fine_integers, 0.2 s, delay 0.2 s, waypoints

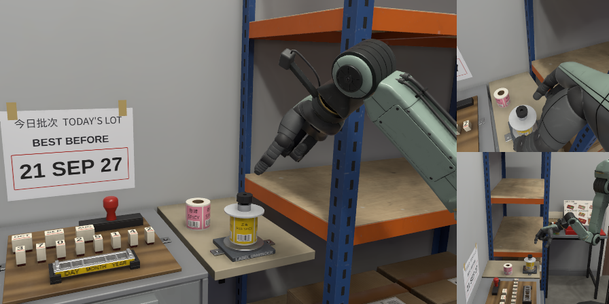R 438 361 1090, 23 55 -80, 92 -40 -1, 52, tips 20 8 148, 19 105 150, 8 52 90, -14 48 79. Base. Camera -319 548 1270, 97 -14 -21, -14 -99 2
43792,36082,108981,-22443,-14721,-7463,5191,1969,758,14834,1910,10471,14974,807,5247,8973,-1374,4840,7937,0,0,0

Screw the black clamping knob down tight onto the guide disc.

done
